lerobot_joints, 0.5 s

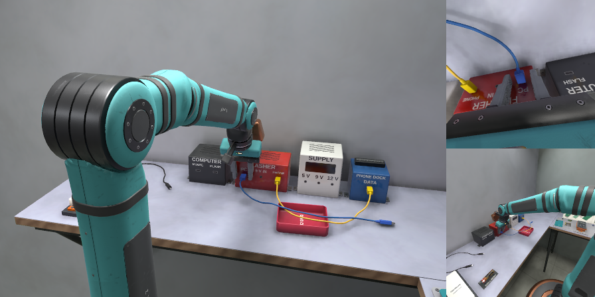R joints -5 -8 116 3 52 -10, 633 59 54, 33 7 -94, -24 97 -1, 36. Camera -344 -370 543, 83 42 -36, 45 -89 0
{"j1.pos": -4.9, "j2.pos": -7.9, "j3.pos": 116.2, "j4.pos": 3.3, "j5.pos": 51.9, "j6.pos": -10.4, "grip.pos": 33}

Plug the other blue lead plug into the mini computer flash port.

{"j1.pos": -2.1, "j2.pos": -10.8, "j3.pos": 113.2, "j4.pos": 1.8, "j5.pos": 57.7, "j6.pos": -5.9, "grip.pos": 33}
